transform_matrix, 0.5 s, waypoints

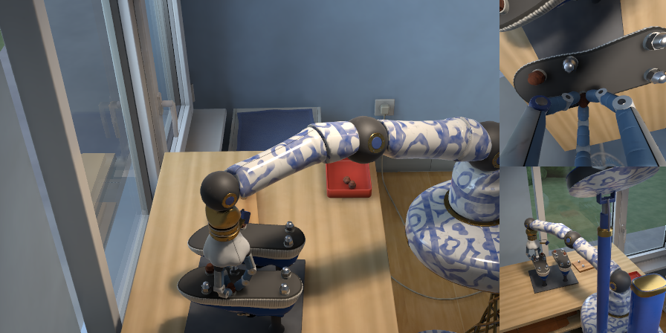R 626 303 174, 0 0 -100, -63 78 0, 13, tips 0 -13 144, 14 6 146, -12 8 145. Base. Camera 473 1354 1278, 7 -80 -60, -100 -5 -6
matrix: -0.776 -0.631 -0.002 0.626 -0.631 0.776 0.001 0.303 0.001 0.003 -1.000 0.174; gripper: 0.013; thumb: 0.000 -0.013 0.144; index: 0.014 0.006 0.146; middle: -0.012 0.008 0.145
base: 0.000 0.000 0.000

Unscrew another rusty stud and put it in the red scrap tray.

matrix: -0.121 -0.993 -0.003 0.627 -0.993 0.121 0.000 0.302 0.000 0.003 -1.000 0.177; gripper: 0.019; thumb: 0.000 -0.017 0.145; index: 0.016 0.007 0.145; middle: -0.015 0.010 0.145
